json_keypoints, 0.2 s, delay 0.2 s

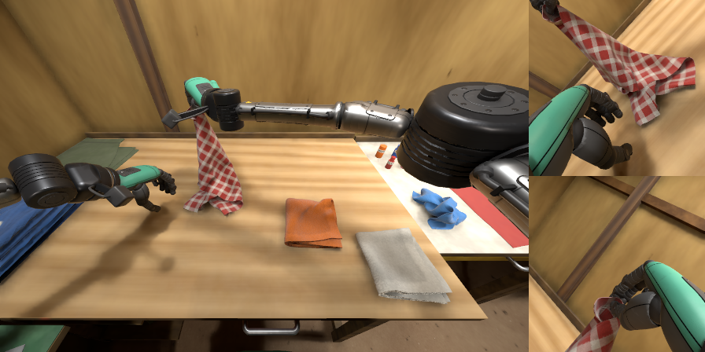R 669 198 1073, 60 40 -69, 58 39 72, 0, tips 15 48 121, 20 59 126, 4 55 125, -13 51 122, -28 52 109. L 473 267 909, 14 -4 -99, -94 30 -15, 40, tips 15 -19 125, 21 -74 126, 4 -75 126, -13 -75 122, -28 -77 109. Base. Head 0 32. Camera 165 0 1262, 75 0 -66, 0 -100 0
{"right": {"points": [597.2, 150.0, 1156.1, 663.6, 193.6, 1065.6, 675.1, 201.4, 1080.0], "thumb": [14.5, 48.1, 121.1], "index": [19.6, 58.9, 125.8], "middle": [4.3, 55.0, 125.2], "ring": [-12.5, 50.6, 121.7], "little": [-27.9, 52.2, 109.3]}, "left": {"points": [456.1, 271.6, 1028.1, 444.6, 275.7, 905.0, 501.3, 257.9, 913.7], "thumb": [14.7, -19.4, 124.5], "index": [21.2, -74.2, 125.7], "middle": [4.0, -74.6, 125.7], "ring": [-12.7, -75.1, 121.6], "little": [-27.7, -77.2, 109.4]}, "base": [0.0, 0.0, 0.000], "head": [0.001, 0.551]}

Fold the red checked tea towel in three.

{"right": {"thumb": [19.4, 71.7, 107.9], "index": [19.7, 37.8, 116.7], "middle": [4.5, 46.3, 120.7], "ring": [-12.5, 51.0, 121.7]}, "left": {"points": [447.1, 262.1, 1008.1, 455.5, 260.7, 885.8, 502.0, 247.9, 899.4], "thumb": [15.2, -26.5, 123.6], "index": [21.2, -68.0, 125.3], "middle": [4.0, -70.6, 125.2], "ring": [-12.6, -71.7, 121.6], "little": [-27.7, -73.2, 109.4]}, "base": [0.1, 0.2, 0.000], "head": [0.000, 0.553]}
